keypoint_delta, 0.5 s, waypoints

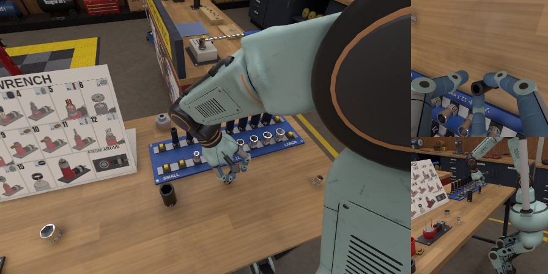R 84 500 306, 46 89 -5, -89 46 4, 22, tips 0 -26 147, 15 6 146, -14 6 146. Base. Camera 565, 0 75 66, 100 0 0

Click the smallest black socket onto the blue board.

R478513503523477496555472494t500500500i491499496m508499497 B500500500
